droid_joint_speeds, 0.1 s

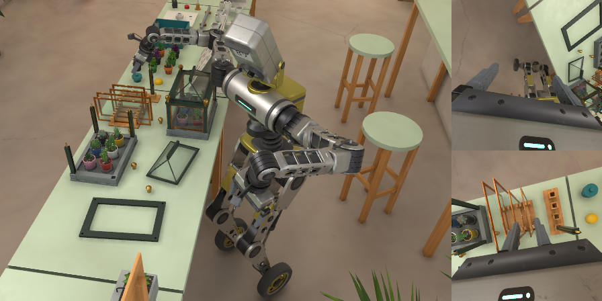R joints 93 127 -85 102 -100 71 21, 209 -679 242, 34 -33 -88, -70 -71 0, 30. L joints -35 117 51 83 -55 100 -162, 419 375 382, 0 -26 -97, 0 -97 26, 110. Torso joints 399. Base. Camera 994 979 1315, -48 -58 -66, -79 61 4

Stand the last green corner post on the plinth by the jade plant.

[0.18, 0.41, -0.12, -0.35, 0.18, 0.14, -0.83, 0.73, -0.02, -0.05, -0.02, 0.08, -0.03, -0.06, 0.02, 0.00, 0.029, 0.000, 0.000, 0.00]
